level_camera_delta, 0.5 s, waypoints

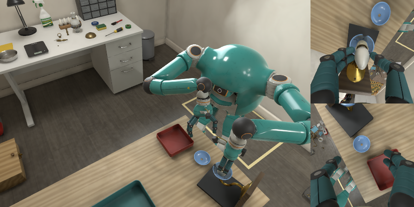R 237 818 615, 6 90 -42, -99 0 -15, 103, tips 0 -60 145, 12 58 146, -12 60 146. L 299 783 430, 1 100 0, 56 0 83, 36, tips 0 27 146, 12 -26 147, -12 -26 147. Base. Camera 968, 1 71 70, 100 -1 0

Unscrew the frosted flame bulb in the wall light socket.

R500500500500500500501t500500500i500500500m500500500 L500500500500500500475t500480494i500515496m500516496 B500500500
